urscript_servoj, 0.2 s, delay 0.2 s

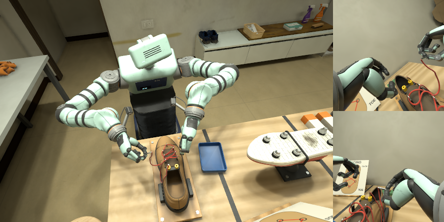R joints 109 67 -52 98 66 -49 106, 745 -85 187, 40 75 -54, 90 -21 38, 0, tips 15 30 90, 16 43 92, 6 36 57. L joints 133 56 -73 80 87 -56 69, 760 26 199, 36 -39 -85, -86 21 -46, 10, tips 14 -23 91, 15 -56 92, 6 -36 62. Torso joints 24. Base. Camera 1032 -52 705, -67 10 -74, 21 98 -6
servoj([1.9055, 1.1761, -0.9117, 1.7058, 1.1447, -0.8525, 1.8568]) # right
rq_move(255) # right
set_thumb([0.015, 0.030, 0.090]) # right
set_index([0.016, 0.043, 0.092]) # right
set_middle([0.006, 0.036, 0.057]) # right
servoj([2.3187, 0.9816, -1.2765, 1.3935, 1.5230, -0.9737, 1.1976]) # left
rq_move(223) # left
set_thumb([0.014, -0.023, 0.091]) # left
set_index([0.015, -0.056, 0.092]) # left
set_middle([0.006, -0.036, 0.062]) # left
set_torso([0.024])
set_base([0.000, 0.000, 0.0000])

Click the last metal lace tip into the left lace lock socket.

servoj([1.8320, 0.9135, -0.8286, 1.6184, 0.8338, -0.8373, 2.1186]) # right
set_thumb([0.015, 0.032, 0.090]) # right
set_index([0.016, 0.040, 0.090]) # right
set_middle([0.006, 0.037, 0.056]) # right
servoj([2.3224, 0.9800, -1.2765, 1.3925, 1.5274, -0.9793, 1.1949]) # left
set_index([0.015, -0.055, 0.092]) # left
set_middle([0.006, -0.036, 0.061]) # left
set_base([0.000, 0.000, -0.0005])
